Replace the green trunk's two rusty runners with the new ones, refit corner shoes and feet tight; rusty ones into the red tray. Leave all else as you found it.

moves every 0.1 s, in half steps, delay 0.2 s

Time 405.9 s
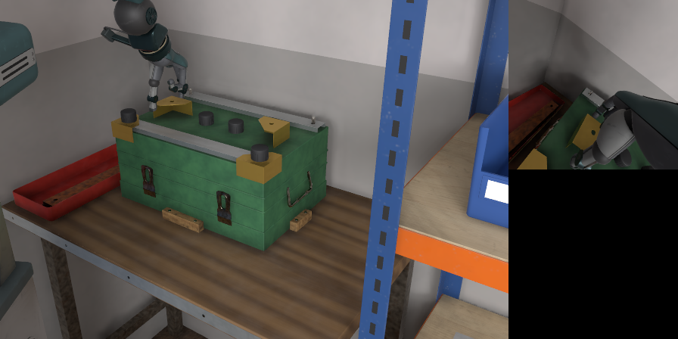C527 R454608538488599505560503580051t515501625i515590626m506543574e433472484

Rt500505500i500496500m500501500
Rt500509500i500496500m500500501
Rt500496499
Rt500500499i500493500m500500499
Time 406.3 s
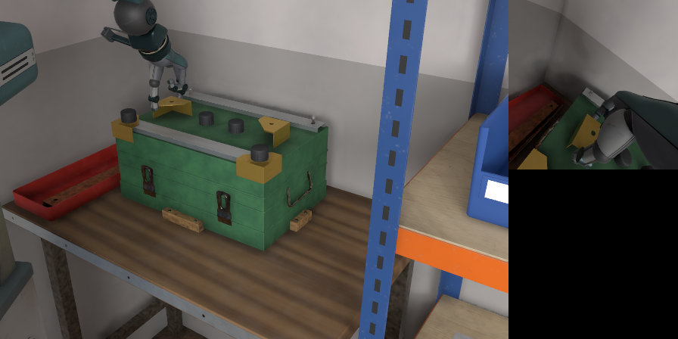C527 R454608538488599505560503580040t515508625i515583626m506544574e433472484

Rt500501500i500493500m500500497
Rt500505500i500492499
Rt500507500i500493499m500500497
Rm500500497
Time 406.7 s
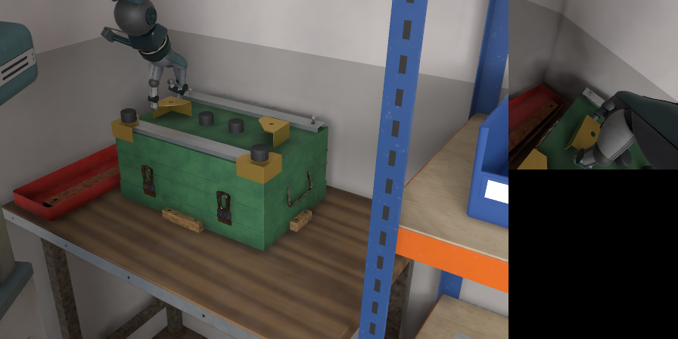C527 R454608538488599505560503580040t515507624i515578625m506544572e433472484

Rm500500497
R500498500m500500497
R500486500m500500497
R502472501
R502464501
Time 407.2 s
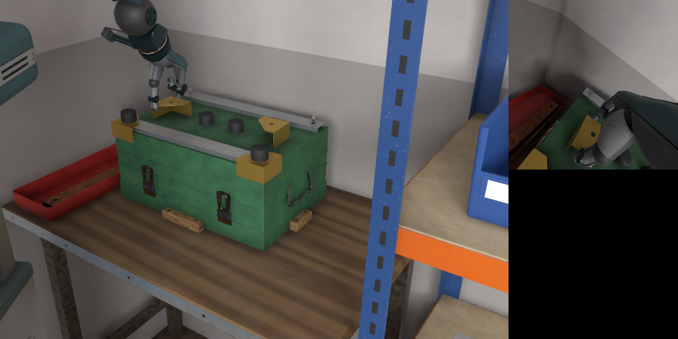C527 R454608538487599505560504580039t515507624i515578625m506544568e433471483

R502462507
R507468526500498500500
R513478547
R519488576500496500500
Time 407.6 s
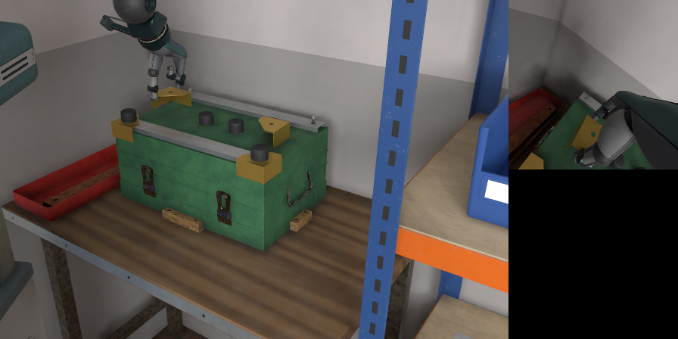C527 R454601539487599505560504580039t515507624i515578625m506544566e431466481

R522496595500496500500
R523500600
R523504590502498501500
R517518561
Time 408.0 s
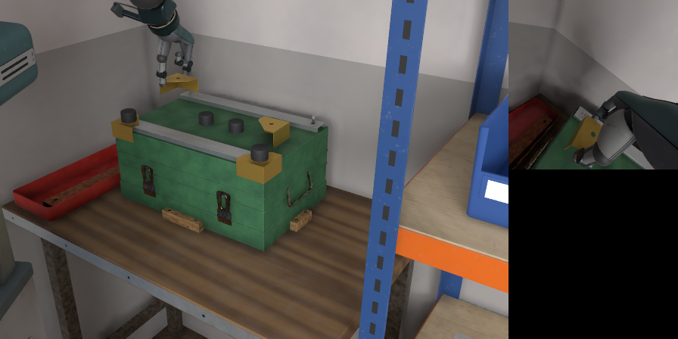C527 R458599555487599504558504581039t515507624i515579625m506544566e431473485

R509532533501498498500
R503538513
R502532504
R500520500
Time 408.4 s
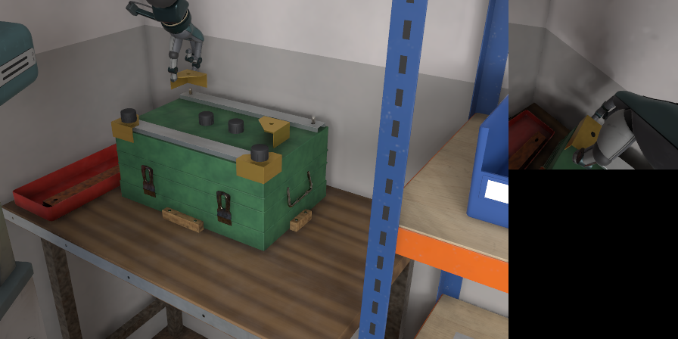C527 R461603567487599504557504582039t515507624i515579625m506544566e432482490

hold
hold
hold
hold
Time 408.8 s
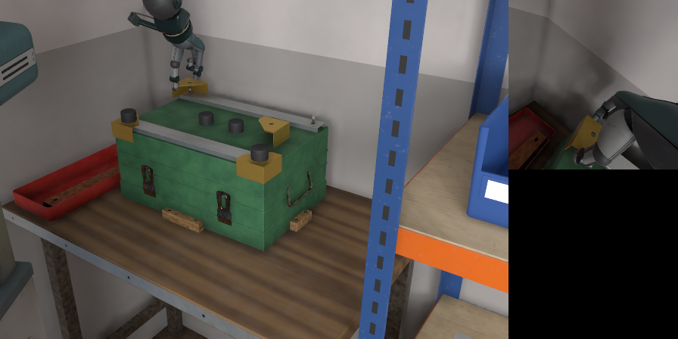C527 R461607567487599505557503582039t515507624i515579625m506544566e432484490

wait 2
R502506501
R502510504
R502512501
R500510497
R500506497
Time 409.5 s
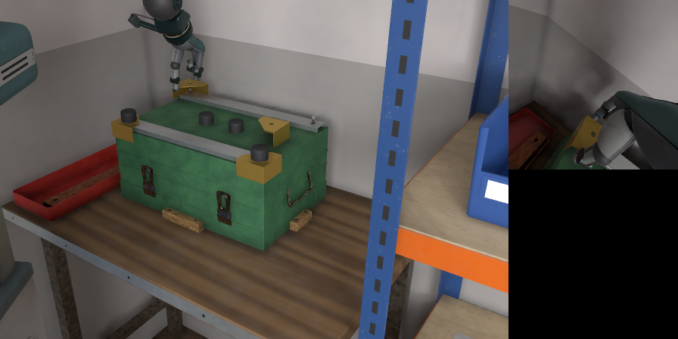C527 R461608567487599505557503582039t515507624i515579625m506544566e433485491

R501504498
R500504500
R500504500
R500504500
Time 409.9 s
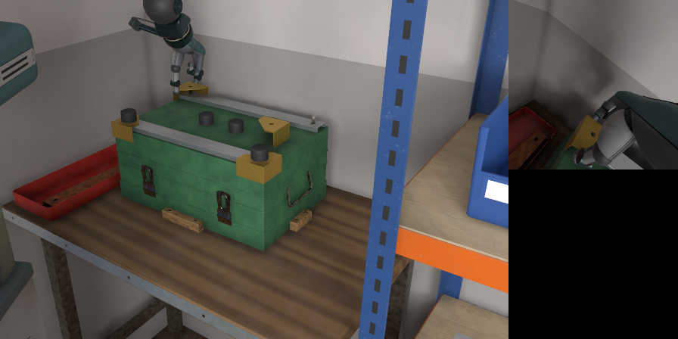C527 R461610567487599505557503582039t515507624i515579625m506544566e433486491

R500504500
hold
hold
hold
